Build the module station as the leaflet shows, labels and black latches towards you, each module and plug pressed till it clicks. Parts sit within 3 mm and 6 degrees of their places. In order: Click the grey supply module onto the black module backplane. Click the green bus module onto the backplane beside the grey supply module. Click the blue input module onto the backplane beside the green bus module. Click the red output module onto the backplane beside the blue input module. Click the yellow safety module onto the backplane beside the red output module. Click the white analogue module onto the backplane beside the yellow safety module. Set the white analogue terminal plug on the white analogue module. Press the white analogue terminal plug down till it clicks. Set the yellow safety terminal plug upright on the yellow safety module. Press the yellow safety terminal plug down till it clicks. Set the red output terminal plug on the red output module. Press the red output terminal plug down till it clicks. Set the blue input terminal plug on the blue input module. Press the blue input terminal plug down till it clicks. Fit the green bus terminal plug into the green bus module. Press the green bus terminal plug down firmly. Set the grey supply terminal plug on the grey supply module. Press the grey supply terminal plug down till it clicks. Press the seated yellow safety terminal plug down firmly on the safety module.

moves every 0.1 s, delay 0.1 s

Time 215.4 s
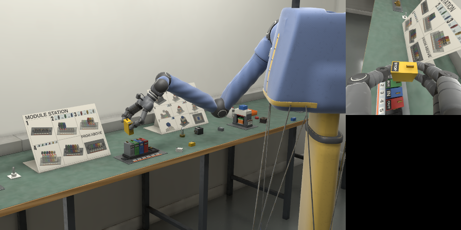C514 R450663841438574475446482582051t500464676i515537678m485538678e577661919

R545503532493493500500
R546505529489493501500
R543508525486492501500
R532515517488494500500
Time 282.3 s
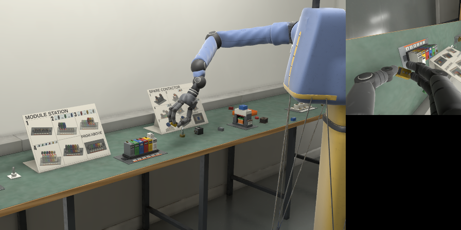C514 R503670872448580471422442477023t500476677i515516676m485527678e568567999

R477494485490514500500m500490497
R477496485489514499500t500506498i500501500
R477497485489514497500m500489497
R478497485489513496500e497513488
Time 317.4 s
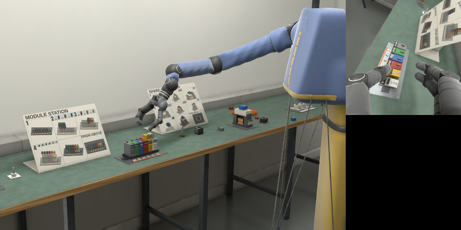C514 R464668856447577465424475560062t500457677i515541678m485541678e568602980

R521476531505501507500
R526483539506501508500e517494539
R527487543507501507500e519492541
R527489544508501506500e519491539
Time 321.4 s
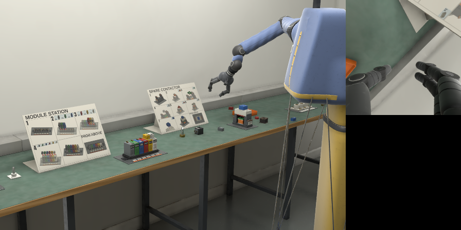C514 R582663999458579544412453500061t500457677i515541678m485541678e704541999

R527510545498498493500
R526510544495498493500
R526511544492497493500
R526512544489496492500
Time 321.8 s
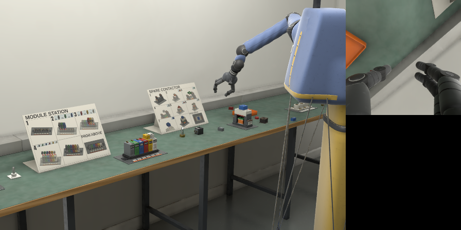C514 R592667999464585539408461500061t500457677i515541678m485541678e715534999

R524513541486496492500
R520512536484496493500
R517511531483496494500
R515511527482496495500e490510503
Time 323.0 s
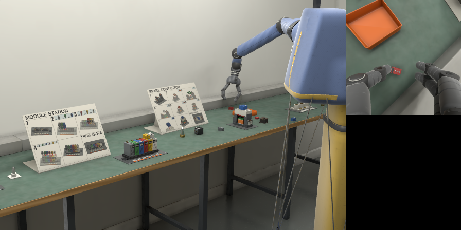C514 R612690999483592464402483503061t500457677i515541678m485541678e691550999

R504513501497499499500
hold
hold
hold
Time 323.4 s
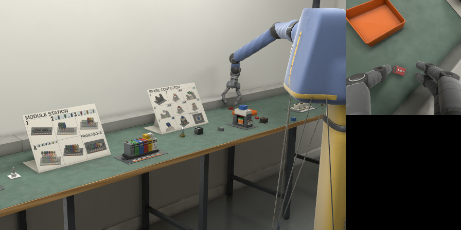C514 R613695999484590459401483503061t500457677i515541678m485541678e687553999

hold
hold
R504504497500501500500
R508509495500502500500
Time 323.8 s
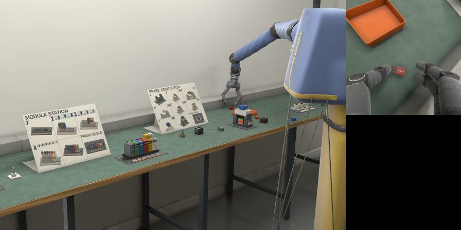C514 R613696999484590459401484503061t500457677i515541678m485541678e687553999

R507512495
R504513497t500505500i500496500m500496500
R501512498t500512500i500488500m500488500
R501509499t500513500i500488500m500488500
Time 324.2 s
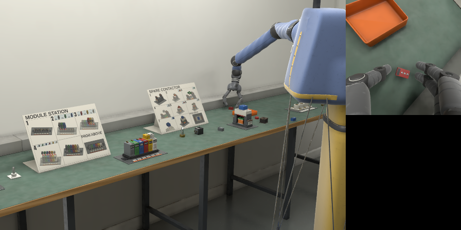C514 R614702999483590459401484504053t500462677i515537678m485537678e686555999

R502504499t500513500i500488500m500488500
Rt500504499i500497499m500497499
Rt500518494i500486496m500486496
Rt500532485i500474490m500474490
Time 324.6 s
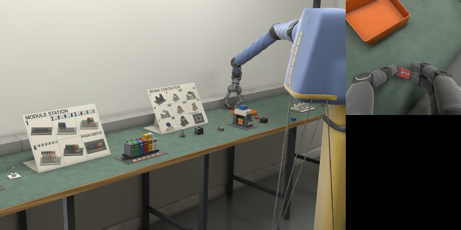C514 R615702999484590459401485504033t500472676i515527678m485528678e685556999

Rt500541478i500466486m500465486
Rt500536480i500476489m500464485
R500498498t500531484i500490496m500460484
R500493498t500526488i500502503m500464487
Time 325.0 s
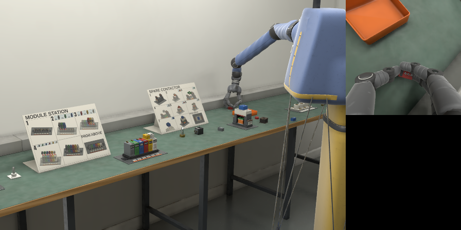C514 R615703999483590460401484504010t500482672i515498666m485531678e686555999

R500486498t500522491i500508506m500467489
R501477499t500517493i500512507m500470490
R502471498t500512496i500513507m500473492
R501470498t500506498i500512505m500478493
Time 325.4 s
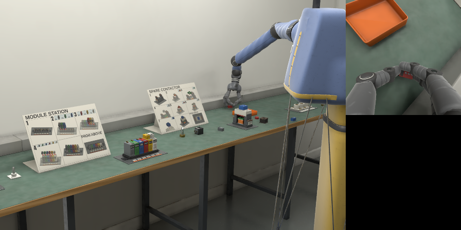C514 R614696999483590460401484504013t500483674i515504671m485532679e690551999

R501474499t500500501i500510503m500482495
R501485498t500497501i500510503m500487497
Rt500497501i500510503m500490498
R501499499t500501499i500506502m500491497
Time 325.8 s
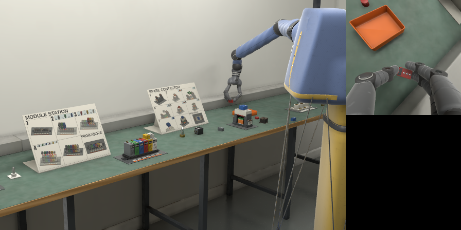C514 R615688999483590460401484504026t500475677i515518676m485527678e693549999

Rt500505498i500502500m500491497
Rt500508497i500498499m500491497
Rt500511496i500496499m500490497
R502497498t500512496i500495499m500488497
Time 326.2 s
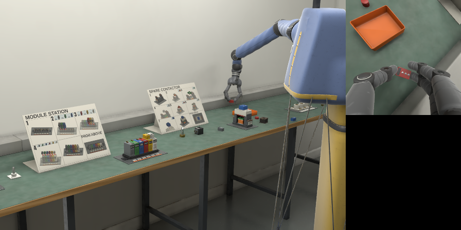C514 R615688999483590459401484504025t500475676i515519676m485526678e693549999

R502497498t500512496m500487496
Ri500497499m500485496
Rt500510497
Rt500509497m500486496
Ri500501501
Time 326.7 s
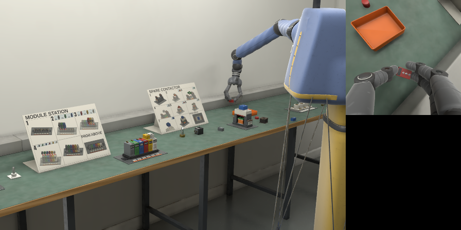C514 R615688999483590459401484504022t500476676i515514675m485527678e693548999

R500492496503501500500t500508498m500487496
R498481491507502501500t500507498i500502501
R496475486512502501500t500508498
R493476482516503502500t500507498m500488497e533482496
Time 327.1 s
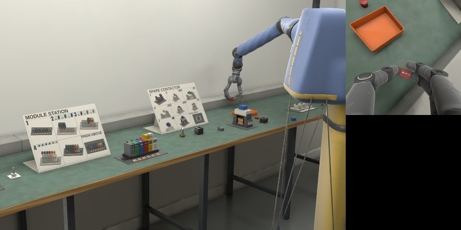C514 R614682999482593469402483505024t500476676i515516676m485527678e702541999

R491481478518504503500t500506498i500501500m500489497
R490484477518504504500i500502500
R489486475517505504500i500501500
R488488473517505505500
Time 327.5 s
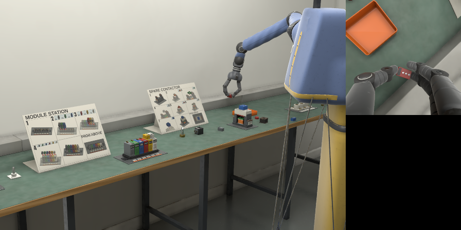C514 R609676999477597497403477505025t500476676i515517676m485527678e716534999

R487488469517505505500t500507498
R485488465517505506500m500488497
R483488459516506507500i500499500
R481488453514506508500t500508498
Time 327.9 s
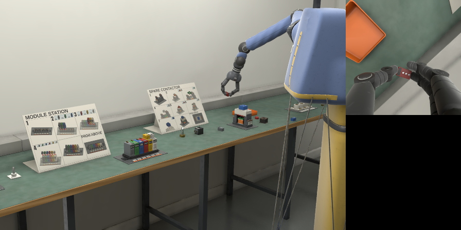C514 R600670999469591526406466507024t500475676i515517676m485527678e719531999

R478489450511506508500t500511497i500497500m500486496e487511504
R478490450507505507500t500507498i500501500m500489497e482515505
R478492450503504507500t500508497i500499500m500487496e480515505
R479493450501504507500t500504499i500503501m500491498
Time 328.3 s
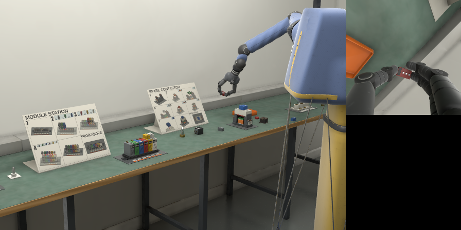C514 R591667999462585536411456509024t500476676i515516676m485527678e712537999

R479493450499504507500m500490497
R480494450497503506500t500504499i500503501
R484495456496502505500
R488496466496502504500m500492498
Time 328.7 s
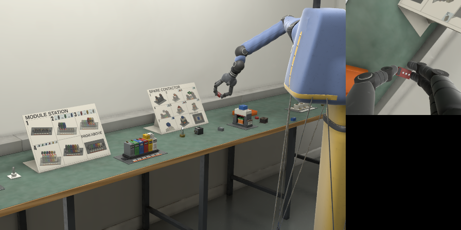C514 R581665999456582535416448516026t500475677i515519677m485527678e701543999

R493497479
R498498491499500501500m500491498
hold
hold
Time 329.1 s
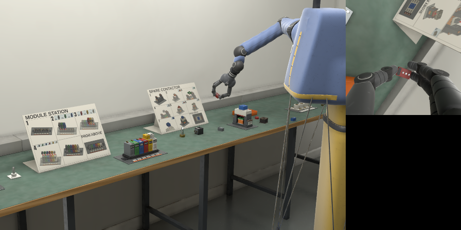C514 R580665999455582534417447517026t500475677i515519677m485527678e698545999

hold
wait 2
R499498499
hold
hold
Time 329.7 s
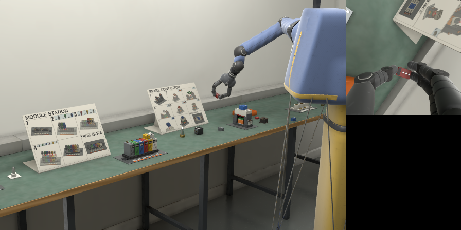C514 R579665999455582534417447517026t500475677i515519677m485527678e697545999

hold
B501501500
B504505500
B508511500
B512516500
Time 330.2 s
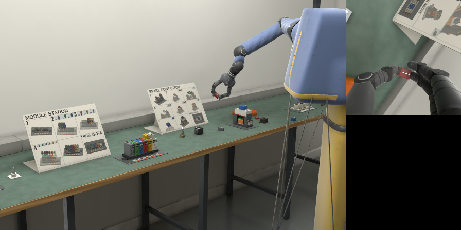C514 R579665999455582534417447517026t500475677i515519677m485527678e695545999

B516522500
B520528500
R500499498 B524532500
B528537500
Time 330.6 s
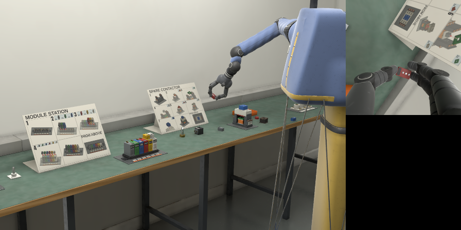C514 R569665999455582534417447517026t500475677i515519677m485527678e686545999

B531541501
B534545501
B536548500
B538551500
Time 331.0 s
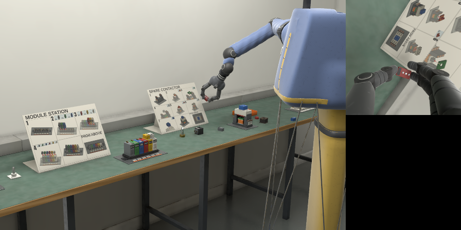C514 R555665999455582534417447517026t500475677i515519677m485527678e670545999

B540554501
B541556501
B542556501
B543557501
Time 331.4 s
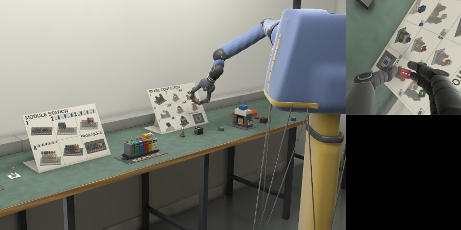C514 R533665981455582534417447517026t500475677i515519677m485527678e651545999

B543557500
B542557500
B541555501
B540553501
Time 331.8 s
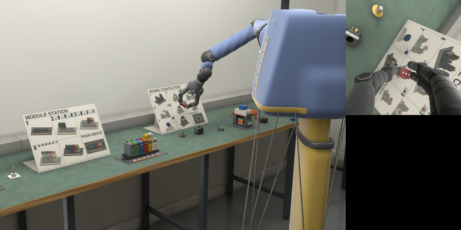C514 R516665960455582534417447517026t500475677i515519677m485527678e631545991

B538551500
B536549500
B534545501
B531541501
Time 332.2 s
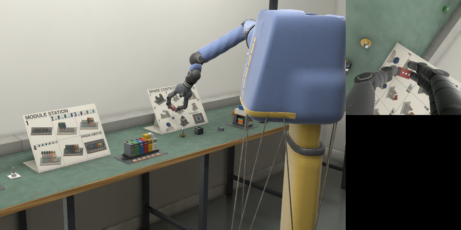C514 R496665936455582534417447517026t500475677i515519677m485527678e614545970

B527537500
B524533500
B521527500
B516522500
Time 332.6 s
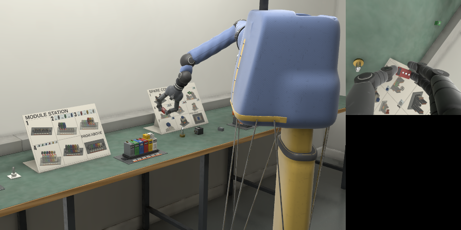C514 R486665923455582534417447517026t500475677i515519677m485527678e603545956

B512517500
B508511500
B504505500
hold
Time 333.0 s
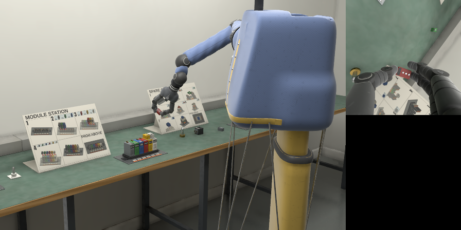C514 R481665916455582534417447517026t500475677i515519677m485527678e599545950

hold
hold
hold
R495497484498501501500
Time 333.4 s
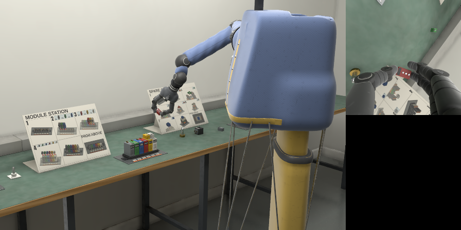C514 R481665917455582534417447517026t500475677i515519677m485527678e598545951

R490497470496501503500
R485497459494502504500
R483496451492503504500
R483497448490502503500
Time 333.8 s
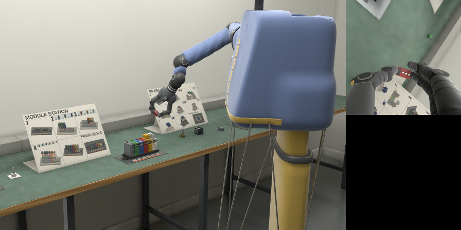C514 R475664903451583529420445523026t500475677i515519677m485527678e588551951

R483498448489502502500
R483498448487502501500
R484500448486501500500
R484500448485501499500
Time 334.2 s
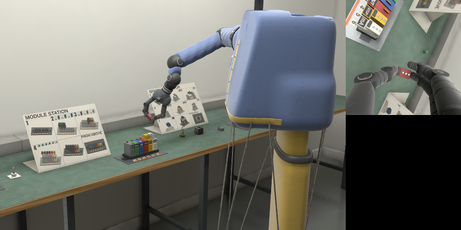C514 R467664880450585515422448535026t500475677i515519677m485527678e574559949

R485501449483501497500t500506498e476509495
R486503452482501495500t500507497i500499499m500490497e479507496
R486503455482500494500t500508497i500498499e481507495
R488505459483500492500t500509497i500497499m500488497
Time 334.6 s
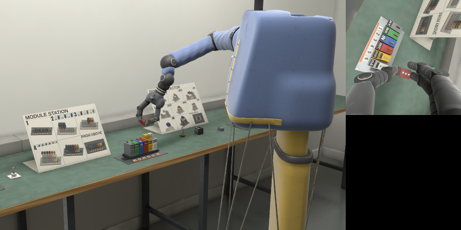C514 R460666858455589494421463548025t500475676i515519677m485527678e561564947

R489508463484500492500t500513495i500494498m500485495
R492513473488500494500t500517494i500492497m500482494
R496515483492499496500t500516494i500494498
R499510492496499498500t500514495i500497499
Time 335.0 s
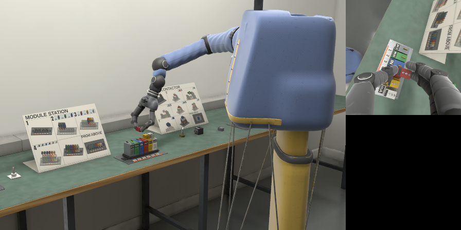C514 R455672843465590475418483554020t500477676i515511674m485528678e554568944

Rt500512496i500501501m500483495
Rt500508498i500504502m500486496
Rt500503500i500508503m500490498
Rt500501500i500508503m500491498
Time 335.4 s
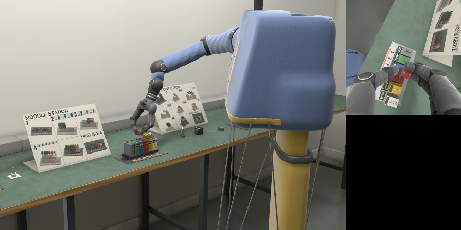C514 R455673843465590474417484554023t500476676i515514676m485528679e553569944

Rm500492498
Rt500502499i500504501m500493498
hold
Rt500504499
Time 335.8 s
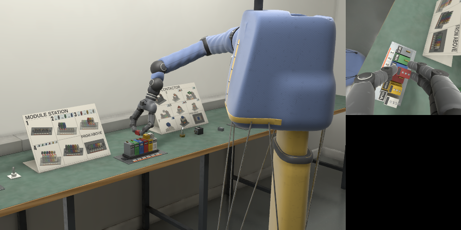C514 R455673843465590474417484554027t500474677i515521678m485527678e554569944

Rt500506498i500499499m500493498
R502499499t500507498i500498499m500491498
R506500502499500500500i500498499
R510501506498500499500t500507498i500498500
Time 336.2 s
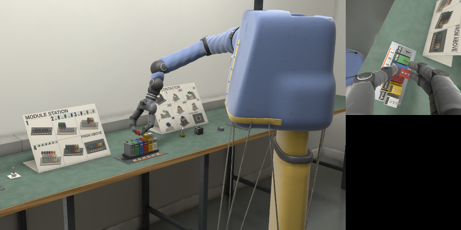C514 R456674843465590474417484554026t500475677i515519677m485527679e555569945

R511504507m500490497
R509507505499500500500
R505508502t500506498m500491497
R502508500i500501500
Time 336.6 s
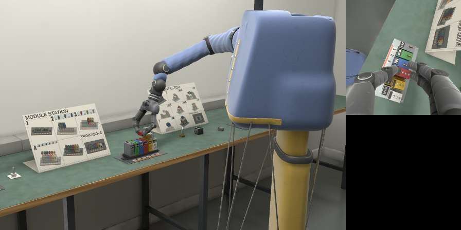C514 R459677846466590472417486554025t500475677i515518677m485527678e559568946

Rt500505499m500492498
R501500499
hold
hold
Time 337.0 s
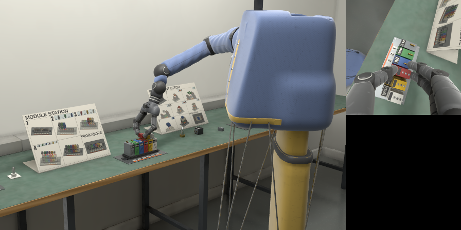C514 R459678846466590472417486554026t500475677i515519677m485527678e559568946

R501499499
Rt500504498i500501500
Rm500493498
hold
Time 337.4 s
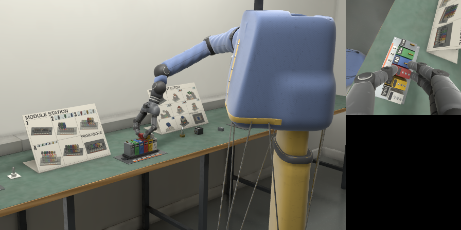C514 R459678846466590472417486554026t500475677i515520677m485527678e559568946

Rt500506499i500499500m500492498
R500498498t500508498i500497499m500490497
Rt500509497m500489497
Rt500508497
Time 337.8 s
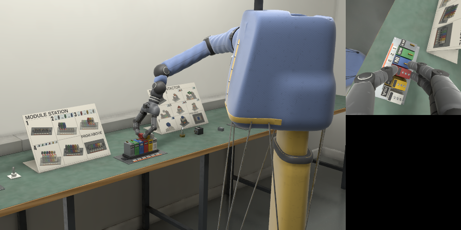C514 R459678846466590472417486554025t500475677i515518676m485527678e559568946

Rt500507498
Rt500506498i500501500m500490497
R501500499
R501501499t500505498
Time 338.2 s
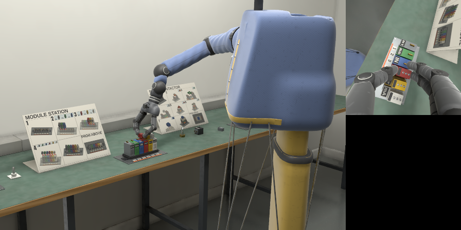C514 R459679846466590472417485554025t500475676i515518676m485527678e559569946

R502502499
R502502499t500506498
R501501499t500508498i500499500m500489497
R501500499t500509498i500498500
